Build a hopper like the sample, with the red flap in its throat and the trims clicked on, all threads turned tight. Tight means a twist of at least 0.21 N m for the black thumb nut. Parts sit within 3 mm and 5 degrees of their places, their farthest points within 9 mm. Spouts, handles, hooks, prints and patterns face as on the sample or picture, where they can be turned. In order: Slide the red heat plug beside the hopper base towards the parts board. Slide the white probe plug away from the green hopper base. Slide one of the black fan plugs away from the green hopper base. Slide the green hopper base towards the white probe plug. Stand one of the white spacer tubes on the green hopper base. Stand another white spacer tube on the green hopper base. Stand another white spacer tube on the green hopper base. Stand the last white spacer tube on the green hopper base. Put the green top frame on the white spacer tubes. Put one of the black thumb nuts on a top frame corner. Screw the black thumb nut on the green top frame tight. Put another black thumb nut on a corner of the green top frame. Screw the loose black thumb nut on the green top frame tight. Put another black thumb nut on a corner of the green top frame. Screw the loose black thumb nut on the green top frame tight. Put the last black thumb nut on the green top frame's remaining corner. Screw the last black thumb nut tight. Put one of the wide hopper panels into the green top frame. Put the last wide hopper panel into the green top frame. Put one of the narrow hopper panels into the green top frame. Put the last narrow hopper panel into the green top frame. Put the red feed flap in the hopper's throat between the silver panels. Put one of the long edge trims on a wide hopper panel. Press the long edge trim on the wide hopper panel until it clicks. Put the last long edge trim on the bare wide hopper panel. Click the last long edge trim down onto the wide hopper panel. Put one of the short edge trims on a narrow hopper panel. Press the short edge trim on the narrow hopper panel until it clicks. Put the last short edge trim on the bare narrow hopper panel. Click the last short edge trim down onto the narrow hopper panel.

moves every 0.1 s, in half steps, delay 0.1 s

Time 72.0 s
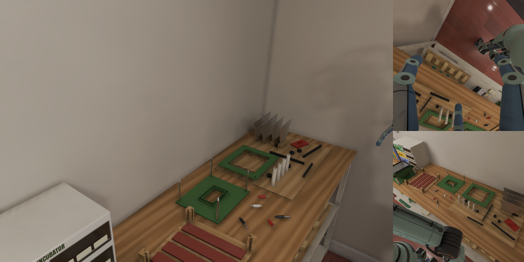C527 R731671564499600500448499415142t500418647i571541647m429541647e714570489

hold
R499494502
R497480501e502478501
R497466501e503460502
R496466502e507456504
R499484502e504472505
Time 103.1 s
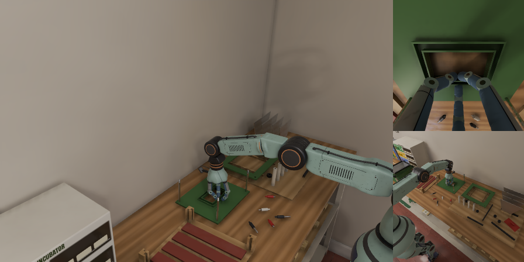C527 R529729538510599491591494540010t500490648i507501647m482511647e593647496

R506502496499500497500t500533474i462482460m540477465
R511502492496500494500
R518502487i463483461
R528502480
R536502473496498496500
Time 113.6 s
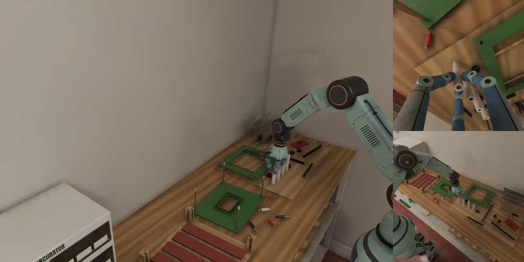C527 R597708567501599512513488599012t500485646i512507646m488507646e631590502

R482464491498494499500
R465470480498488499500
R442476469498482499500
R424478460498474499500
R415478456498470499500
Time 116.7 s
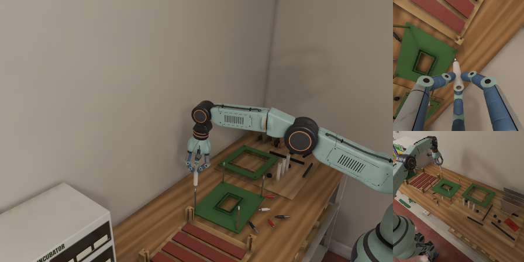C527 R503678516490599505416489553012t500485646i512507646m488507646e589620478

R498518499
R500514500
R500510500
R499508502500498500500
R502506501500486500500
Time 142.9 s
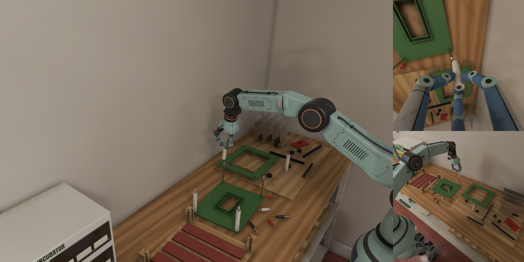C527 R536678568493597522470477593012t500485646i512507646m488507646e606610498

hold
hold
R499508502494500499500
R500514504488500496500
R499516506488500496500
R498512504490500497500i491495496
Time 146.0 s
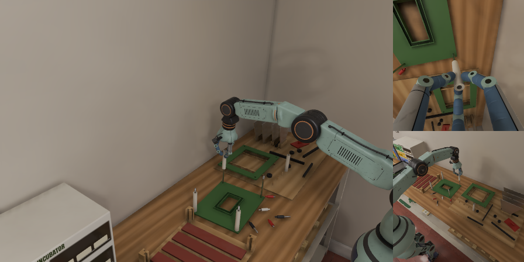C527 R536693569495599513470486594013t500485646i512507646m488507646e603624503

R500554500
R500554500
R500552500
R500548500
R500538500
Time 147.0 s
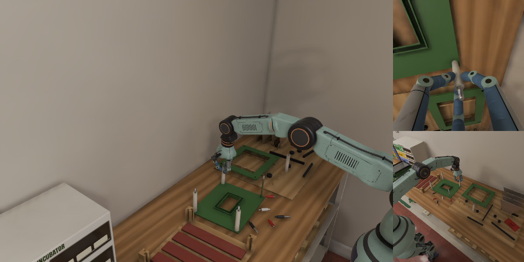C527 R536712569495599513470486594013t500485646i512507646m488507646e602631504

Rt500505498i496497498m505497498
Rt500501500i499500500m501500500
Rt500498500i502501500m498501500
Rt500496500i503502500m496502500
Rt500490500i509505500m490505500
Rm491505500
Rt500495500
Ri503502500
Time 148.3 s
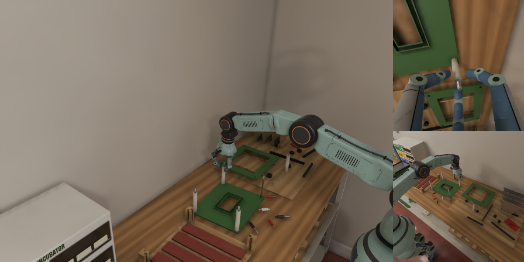C527 R536704569495599513470486594036t500474647i523513646m477513646e603626504

R534454512497508501500
R560470523496514500500
R585486531496520500500
R600494536495522502500
R607496537495524502500
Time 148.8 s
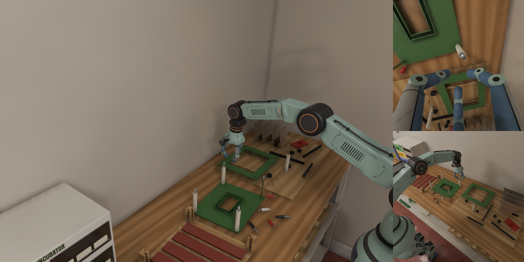C527 R548695574496599511480488597036t500474647i523513646m477513646e609615505

R605498536493524501500
R602498537494524499500
R604498538494524499500
R602498537494524499500
R602498537496524500500
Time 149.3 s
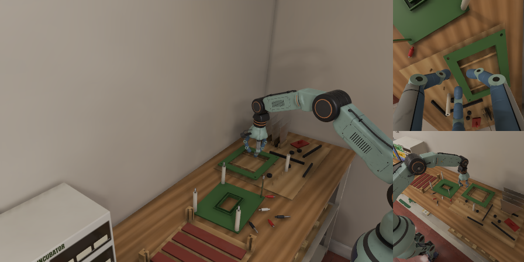C527 R580695585497600506505494600036t500474647i523513646m477513646e626605512

R602498537496524500500
R603498535495524497500
R604498538495524497500
R599500538496524498500
R597506535495522497500
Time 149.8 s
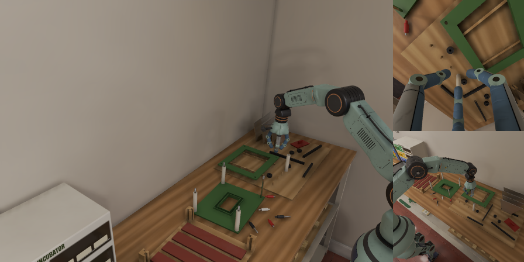C527 R608694595498600502528499596036t500474647i523513646m477513646e640604518

R576516527496516498500
R541532516498510499500
R513532504
R502516501
hold
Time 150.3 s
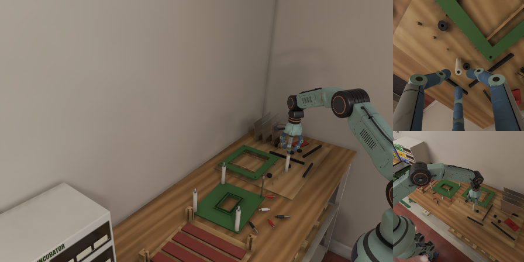C527 R622700600499600499538501593036t500474647i523513646m477513646e644608522

hold
hold
hold
R500516500t500502500i498499500m502499500
R502532501t500505499i494496498m506497498
R502540501t500501500i499499500m501500500
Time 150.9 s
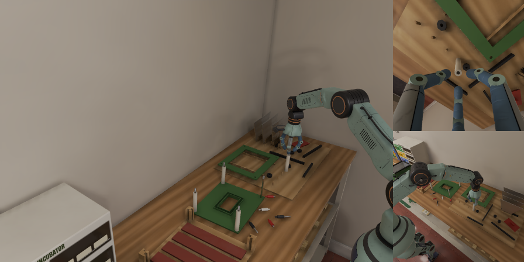C527 R622702600499600500538501593034t500475646i522512646m478512646e644610523

R500538500t500504498i495497498m505497498
R500538500t500501500i500500501m500500501
R500532500t500504499i496498499m504498499
R500520500t500506498i493496497m507496497
Rt500499500i499500500m501500500
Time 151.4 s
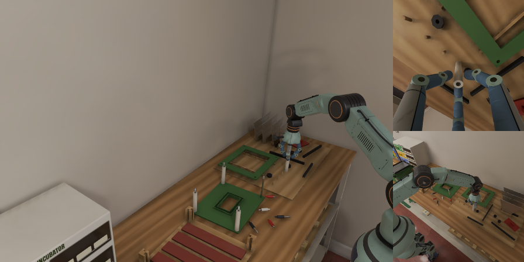C527 R622712600499600500538501593023t500480645i517510645m483510645e644614525

Rt500496502i504502502m497502502
hold
Rt500502501i498499501m502499501
Rt500504500
Rt500505500i496498500m504498500
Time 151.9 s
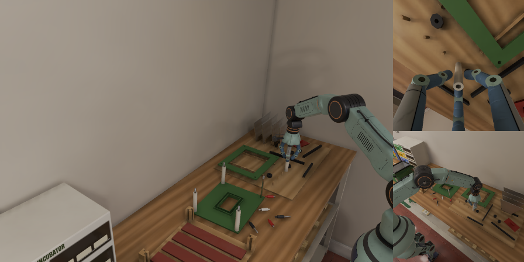C527 R622712600499600500538501593023t500480646i517510646m483510646e644614525

Rt500505500i496498500m504498500
Rt500504500i496498500m504498500
Rt500505500i496498500m504497500
Rt500502499i497498499m502498499
Rt500505497i493496496m506496496
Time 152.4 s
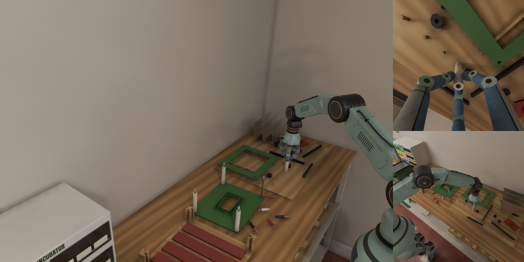C527 R622712600499600500538501593014t500485647i513508647m487508647e644614525

Rt500508495i489493493m511494493
hold
R500496500
R500484500i491494495m509495495
R500470500
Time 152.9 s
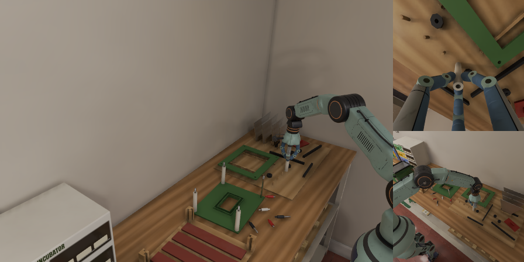C527 R622712600499600500538501593012t500485646i512507646m488507646e644613524

R500460500
R499456497500496500500
R492464489500486500500
R482472478500472500500
R473476464498458499500
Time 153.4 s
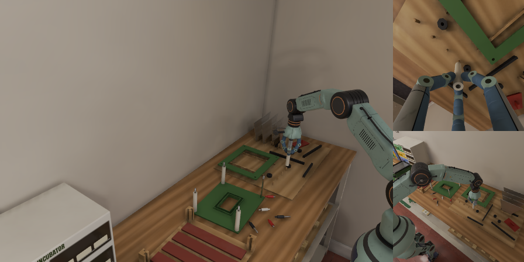C527 R621702599499600500531500595012t500485646i512507646m488507646e643606521

R466478456498446499500
R463480453500440500500
R463480453499440502500
R464480451497440501500
R464480451498438499500
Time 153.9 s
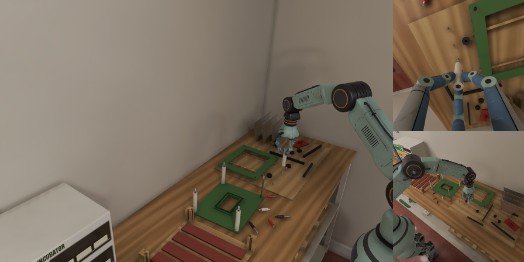C527 R612696586499600499479500598012t500485646i512507646m488507646e639596512

R463480453500440500500
R463478453500440500500
R464478451500440500500
R464480451498440499500
R463480453498438499500
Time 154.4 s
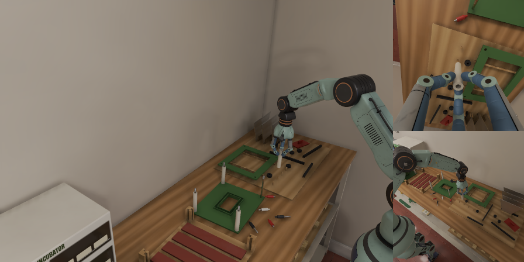C527 R602690573499600500429500570012t500485646i512507646m488507646e636588503

R463480453500438500500
R461480452499440502500
R462480450497440501500
R466480452498440499500
R463480453500438500500
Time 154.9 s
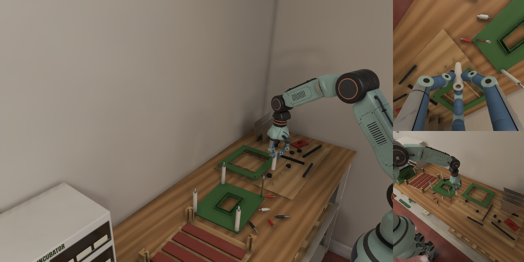C527 R592685559500600499402500519012t500485646i512507646m488507646e633582494

R461480452500440500500
R464480451500440500500
R465480454500442500500
R468480457497446501500
R474486467497458501500
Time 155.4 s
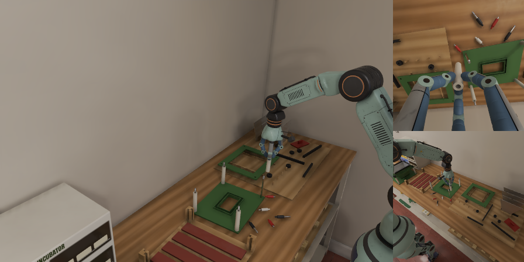C527 R582679546500600500407500463012t500485646i512507646m488507646e631578486

R483490476500470500500
R491496487500484500500
R497498496i491493494
hold
hold
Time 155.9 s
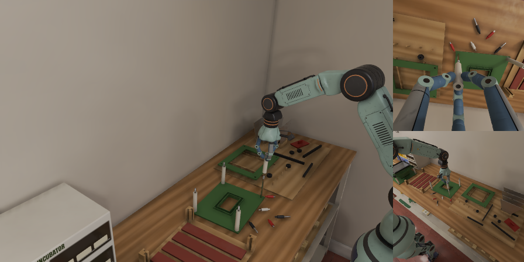C527 R579678542500600499416499446012t500485646i512507646m488507646e630577485

hold
hold
hold
R500510500
R498518499501500498500
R498516499
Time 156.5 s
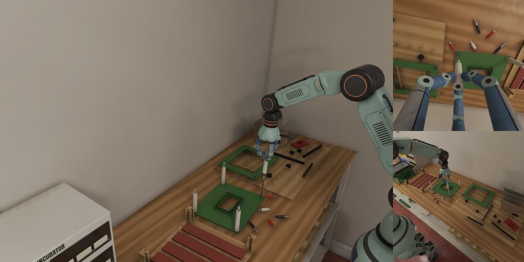C527 R579679542500600499416499446012t500485646i512506646m488507646e630577485

R498512499
R501510498
R500508500500498500500
R500506500500486500500
R500506500500474500500
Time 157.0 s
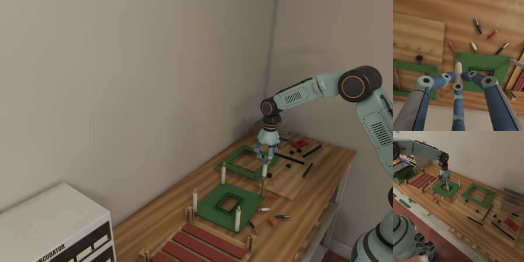C527 R579682542501600499417500444012t500485646i512506646m488507646e629578486

R500504500500468500500
R500504500500464500500
R500506500500464500500
R500508500500466500500
R500510500500478500500
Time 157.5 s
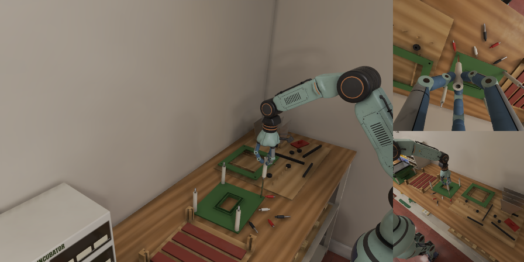C527 R579684542501600499438500421012t500485646i512506646m488507646e628579486

R501512498500496500500
R501512498500514500500
R500510500500526500500
R499508502500534500500
R499506502500536500500
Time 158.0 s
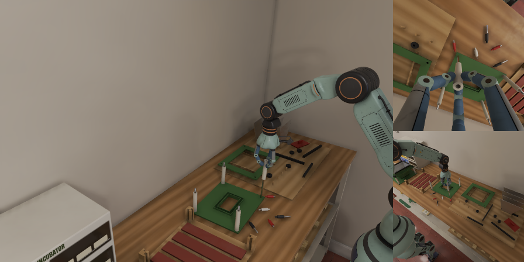C527 R579686541501600499433500426012t500485646i512506646m488507646e628580487

R500508500500536500500m508494496
R500506500500534500500
R500508500500522500500
R500510500
hold
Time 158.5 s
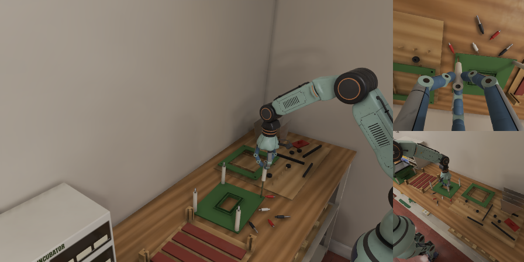C527 R579689542501600499416500446012t500485646i512506646m488507646e627580488

hold
hold
R500518500
R500536500
R500548500
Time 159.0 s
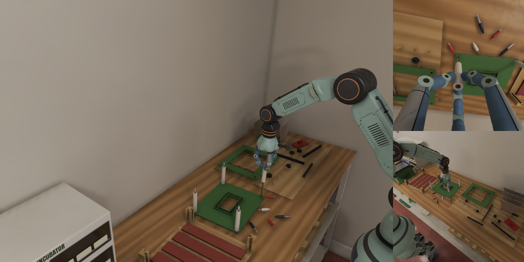C527 R579692542501600499416500446012t500485646i512506646m488507646e626582489

R500552500
R500556500
R500556500
R500546500
R500536500
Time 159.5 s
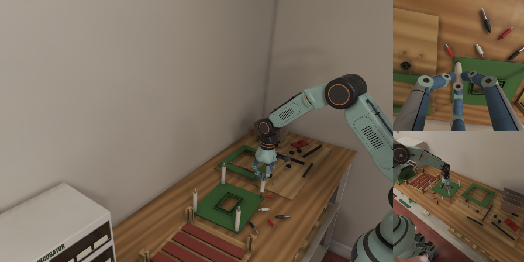C527 R579706542501600499416500446012t500485646i512506646m488507646e622588494

R500528500
R500520500
R500512500
hold
hold
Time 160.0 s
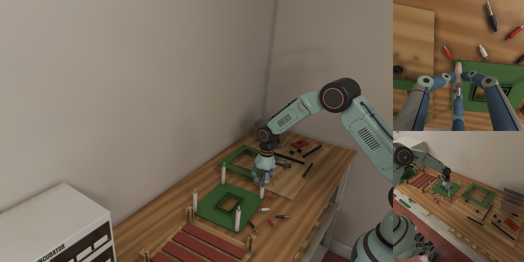C527 R579712542501600499416500446012t500485646i512506646m488507646e620591495

Rt500506497i493496496m507496496
Rt500502499i498498499m502499499
Rt500499500i501500500m499501500
Rt500497500i503501500m497501500
Rt500495500i504502500m496502500
Rt500482500i515509500m485509500
Rt500473500i524514500m476514500
Rt500467500i530518500m469518500
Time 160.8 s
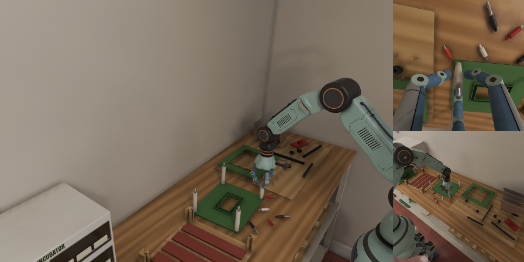C527 R579712542501600499416500446047t500466647i527515646m474515646e620591495

Rt500465500i532520500m467519500
Rt500470500i530518500m469518500
Rt500481500
Rt500489499i510506499
hold
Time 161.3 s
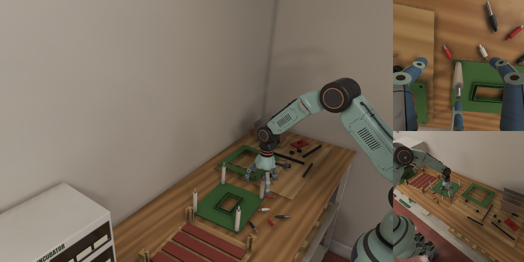C527 R579712542501600499416500446135t500424647i565538647m434538647e620591495

hold
Rt500501500
Rt500501500
R500496500
R500482500
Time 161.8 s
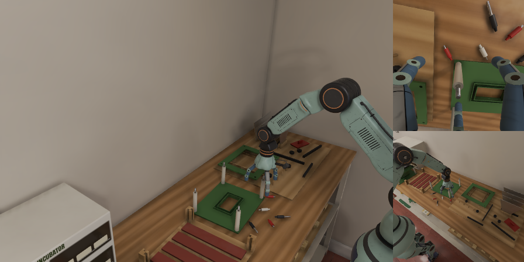C527 R579712542501600499416500446137t500423646i566538647m433538647e621591495

R500464500
R500448500
R500440500
R500436500
R500434500500502500500
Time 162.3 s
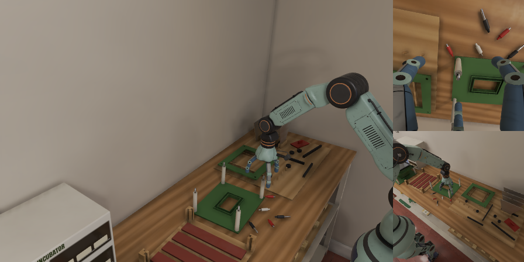C527 R579698542501600499416500446138t500423646i566538647m433538647e625584491

R493430505502510501500
R483436512503522504500
R470470521504538506500
R460510527503552508500
R455532531502558510500
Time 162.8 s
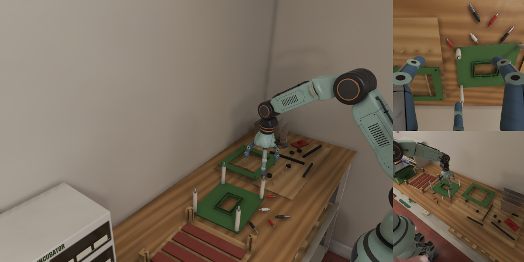C527 R572687546497600502404497472138t500423646i566538647m433538647e625582489

R455534531504558511500
R455534531504558511500
R456534530503558513500
R457534532502558514500
R457534532499558515500
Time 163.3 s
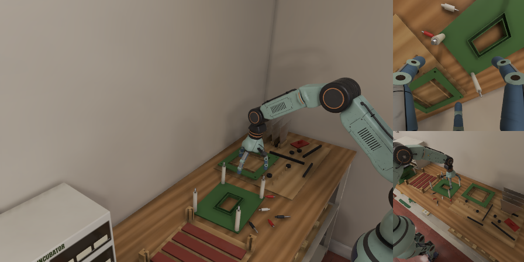C527 R560696555489599508404488526138t500423646i566538647m433538647e619592495

R455534531499558515500
R456534530499556515500
R456534530496556516500
R456534530496556516500
R458532531496554516500
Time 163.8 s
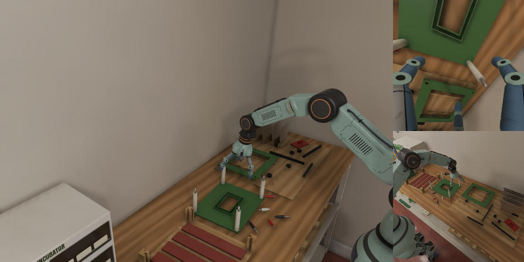C527 R548706563482598513434478572138t500423646i566538647m433538647e612604501

R462530528496550516500
R470524521497540514500
R479516514497526510500
R489508508499514506500
hold
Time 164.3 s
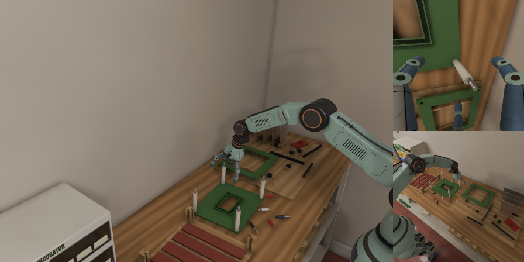C527 R540711569477596516463476590138t500423646i566538647m433538647e609613503

hold
hold
hold
B500497500
B500494500
B500489500
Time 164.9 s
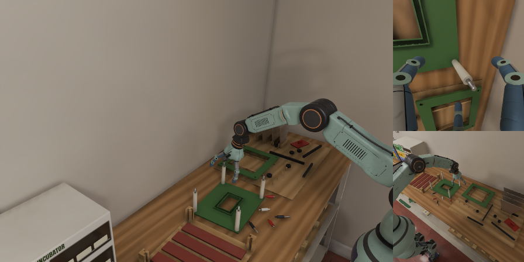C527 R540711569476596517463475590138t500423646i566538647m433538647e610612504

B500485500
B500481500
B500477500
B500474500
B500471500
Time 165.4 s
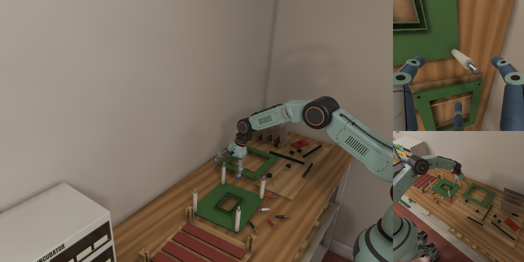C527 R546711577476596517463475590138t500423646i566538647m433538647e617612513

B500469499
B500466499
B500464500
B500464500
B500463500
